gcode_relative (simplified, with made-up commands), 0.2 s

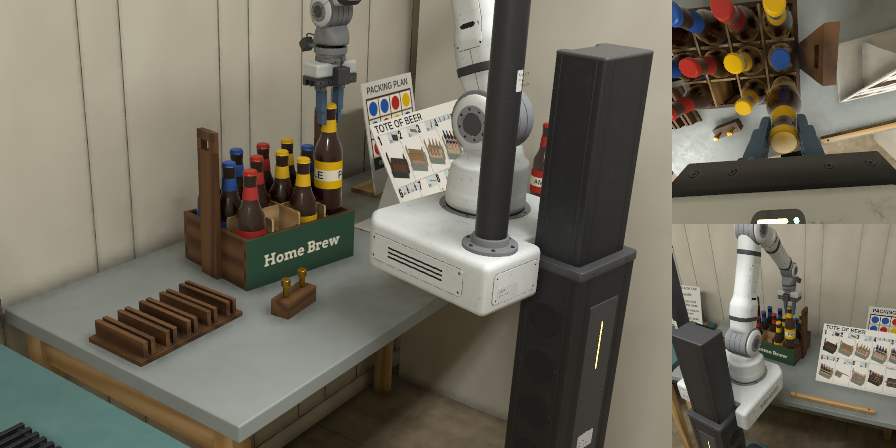R 474 26 317, 1 -1 -100, 3 -100 1, 31. Base. Camera -852 1153 733, 71 -61 -35, -65 -76 2

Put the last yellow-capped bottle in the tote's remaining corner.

G91 G1 X0.0 Y-0.6 Z-30.9 A0.0 B0.0 C0.0 S0.3
